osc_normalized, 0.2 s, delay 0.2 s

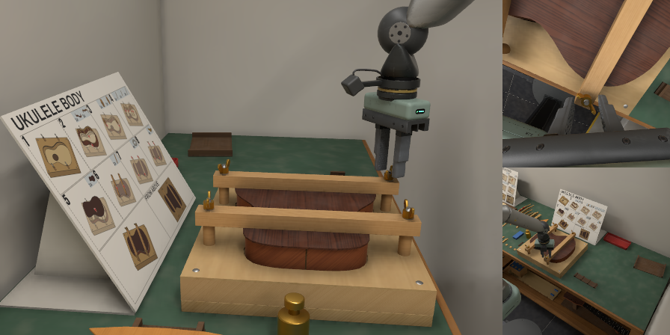R 372 -101 134, 0 0 -100, 52 -86 0, 34. Base. Camera 543 750 398, 8 -95 -31, -100 -8 1

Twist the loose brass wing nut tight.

[0.001, 0.001, 0.063, 0.000, 0.000, 0.000, 0.38, 0.000, 0.000, 0.000]
